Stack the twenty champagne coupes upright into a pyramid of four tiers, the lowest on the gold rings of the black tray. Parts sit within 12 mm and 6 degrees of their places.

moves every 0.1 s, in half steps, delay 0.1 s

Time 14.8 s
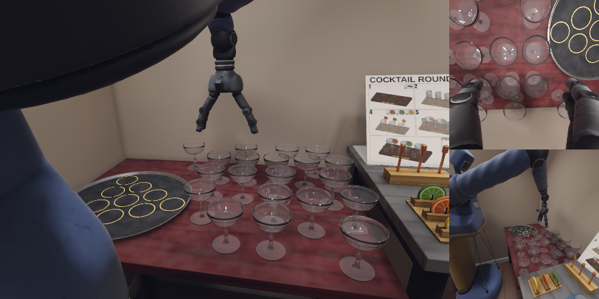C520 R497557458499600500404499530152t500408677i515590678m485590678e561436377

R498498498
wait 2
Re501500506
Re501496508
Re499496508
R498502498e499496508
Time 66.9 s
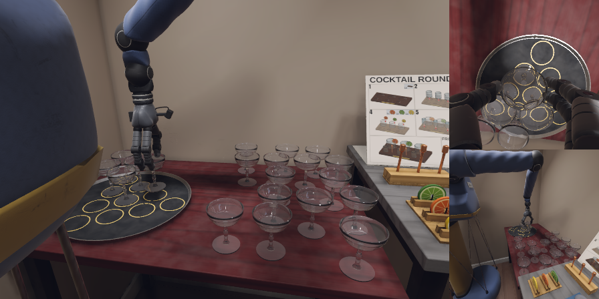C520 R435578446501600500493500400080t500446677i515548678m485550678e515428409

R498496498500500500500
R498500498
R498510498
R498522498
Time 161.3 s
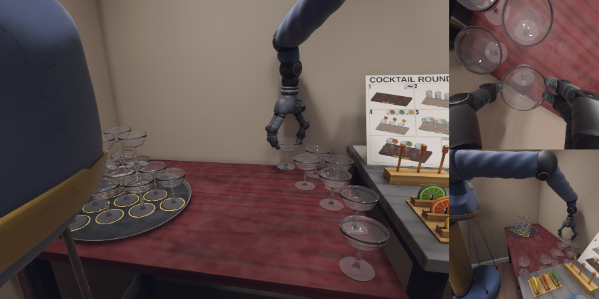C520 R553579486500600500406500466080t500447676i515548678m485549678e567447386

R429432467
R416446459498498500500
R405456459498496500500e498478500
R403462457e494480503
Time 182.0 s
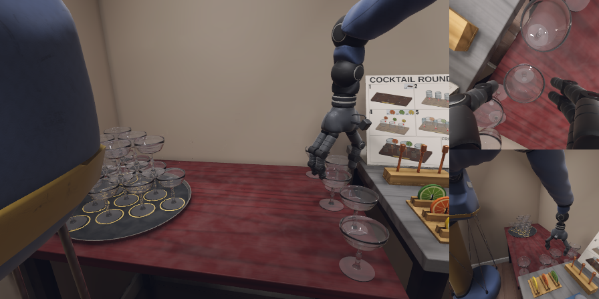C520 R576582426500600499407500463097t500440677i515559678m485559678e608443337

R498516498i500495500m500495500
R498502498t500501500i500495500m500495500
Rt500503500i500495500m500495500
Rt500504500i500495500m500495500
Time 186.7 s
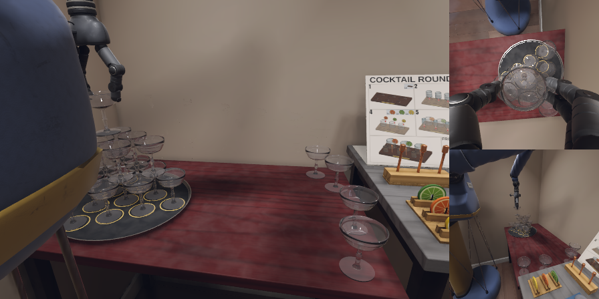C520 R414522418501600500407500537080t500447676i515549678m485550678e516399402

R398522494500512500500e409530525
R431558495500512502500e439554525
R465586497502512502500e465566523
R490598499502512502500e483572521
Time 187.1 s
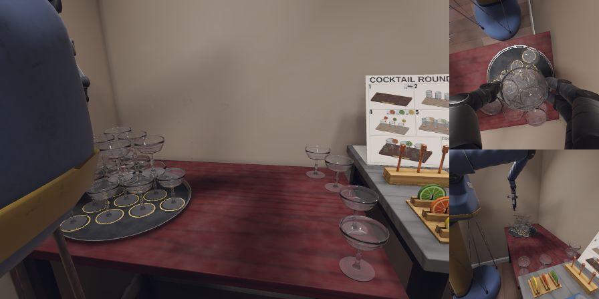C520 R395531417501600500411501546080t500447676i515549678m485550678e496405407

R500592498502512502500e494570517
R504574497502510502500e498560512
R500554498500506500500e501544510
R497528496500502500500e503526506
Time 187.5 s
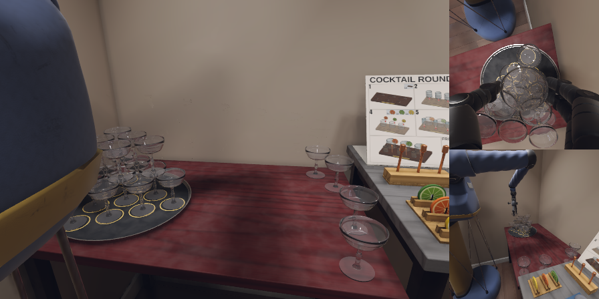C520 R395550417500600500415500553080t500447676i515549678m485550678e493419411

Re502510502
hold
hold
R498510500
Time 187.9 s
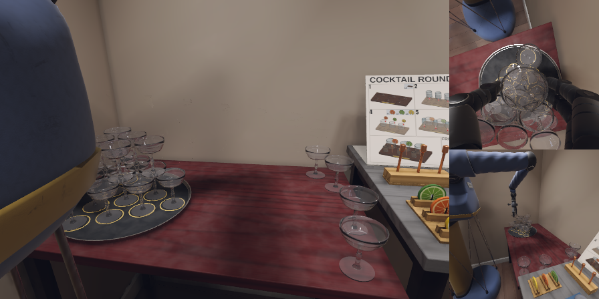C520 R395552417500600500415500553080t500447676i515549678m485550678e492422411

R494524501
R496528501
R498524500
R498516498
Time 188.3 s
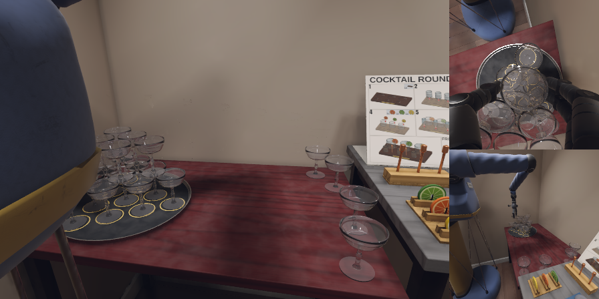C520 R394557417501600500415501553080t500447676i515549678m485550678e491425412

R498508498
hold
hold
R498500498
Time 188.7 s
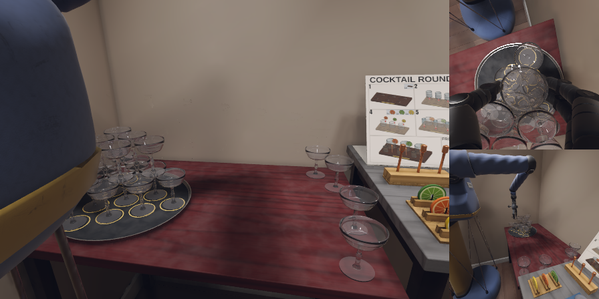C520 R394559417500600500415500553080t500447676i515549678m485550678e491427412

hold
Rt500508500i500494500m500493500
Rt500503500i500498500m500498500
Rt500499500i500501500m500501500
Rt500498500i500502500m500502500
Rt500497500i500503500m500503500
Rt500496500i500504500m500504500
Rt500490500i500512500m500511500
Rt500492500
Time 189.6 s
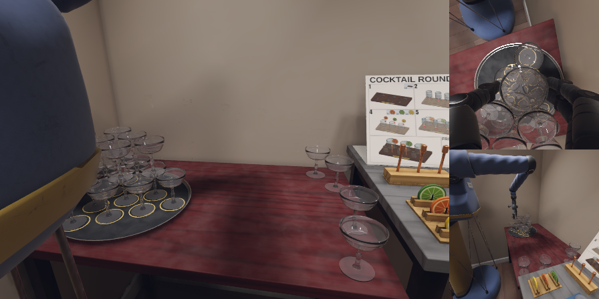C520 R394560417500600500415500553086t500443677i515552678m485553678e491428412

Rt500495500
hold
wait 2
R498496498
R498476498e504482497
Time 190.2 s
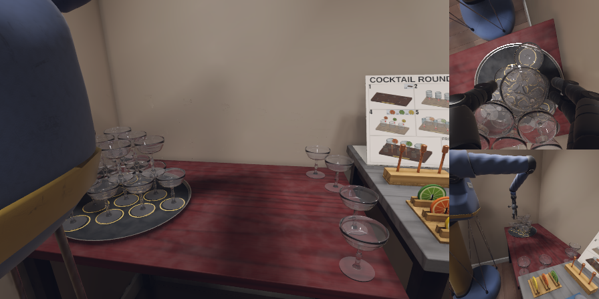C520 R394559417500600500415500553103t500436677i515562678m485562678e491428412

R500452498e509466495
R504430499e517454492
R514420502500500500500e527448488
R542424510
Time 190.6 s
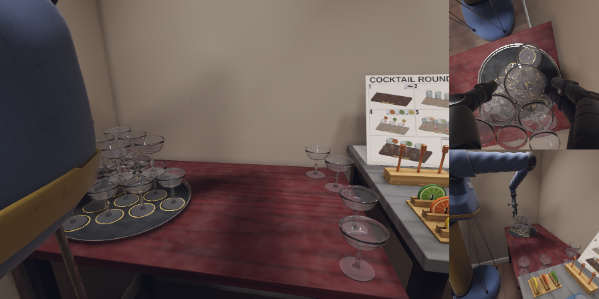C520 R395550418500600500415500553103t500436677i515562678m485562678e493420411

R568436521
R587462528
R595486531e588490482
R599502533e588496480
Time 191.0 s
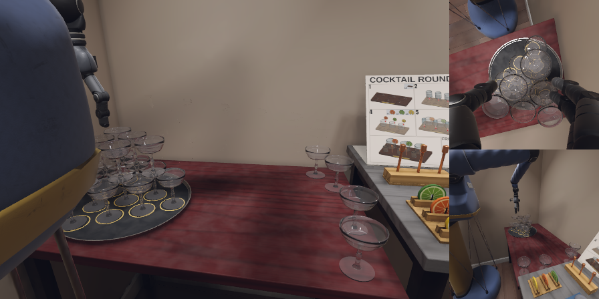C520 R408537422500600501415500553103t500436677i515562678m485562678e508411407

R599512533e584500478
R597516531
R597516531
R597516531500498500500
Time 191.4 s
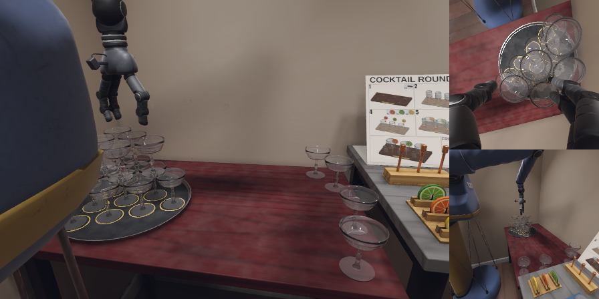C520 R431540429500600500415500553103t500436677i515562678m485562678e527411402

R599516533e573506472
R597516533
R597516533
R597516531
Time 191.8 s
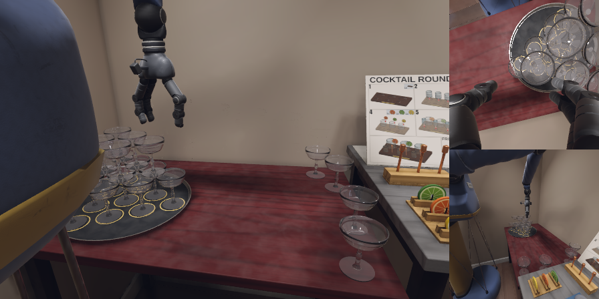C520 R453544437499600500415500552103t500436677i515562678m485562678e543413396

R599516533e558508470
R597516531e552506471
R597516531e547512473
R595516531e545514474
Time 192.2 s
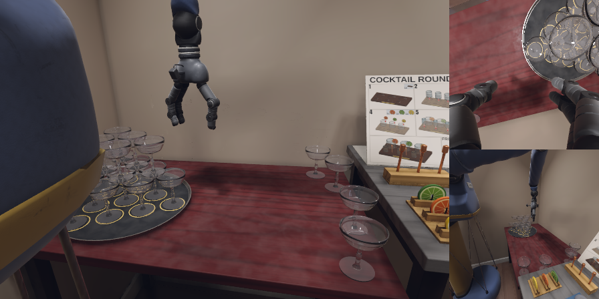C520 R475548444499600500415500552103t500436677i515562678m485562678e556415389

R597516533e543514474
R597514533e541514474
R597516531502498498500e535512477
R597516531e531516479
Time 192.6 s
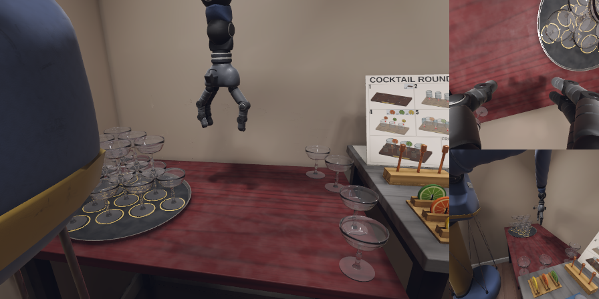C520 R497552451499600500415500552103t500436677i515562678m485562678e566417383

R599516531e528518482
R599516533e524518485
R595514531e524522485
R597514531e530544484
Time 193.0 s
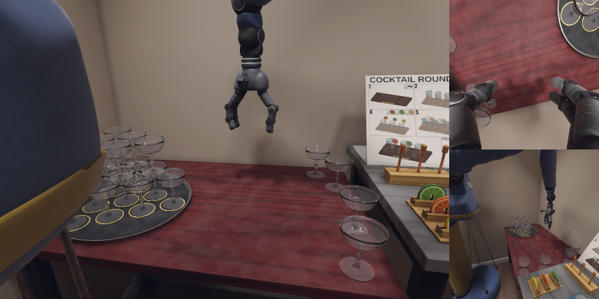C520 R520557459500600500414500551103t500436677i515562678m485562678e573419378

R597516531e526546486
R599516533
R595514531
R597514531502498500500
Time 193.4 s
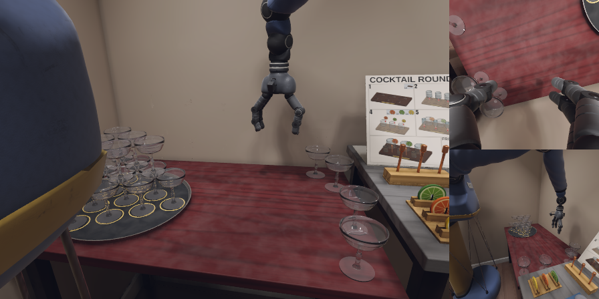C520 R542561466500600500414500551103t500436677i515562678m485562678e579426374

R597516531e505544503
R597522531e499550508
R593526530
R585534529
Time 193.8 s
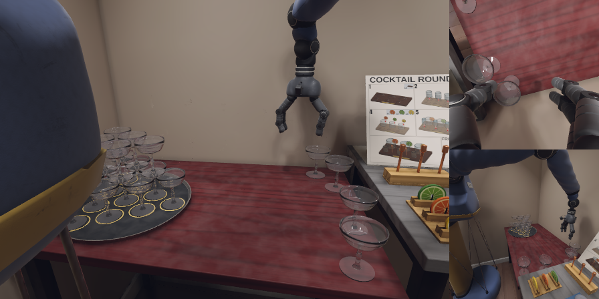C520 R564565473499600500414499551103t500436677i515562678m485562678e580433374

R570538525
R547544516
R523540509
R506524501
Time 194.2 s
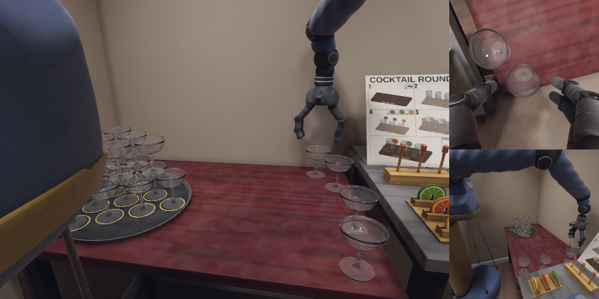C520 R580575478499600500414499551103t500436677i515562678m485562678e577442378

hold
R497496496
hold
R496500499t500506500i500495500m500495500
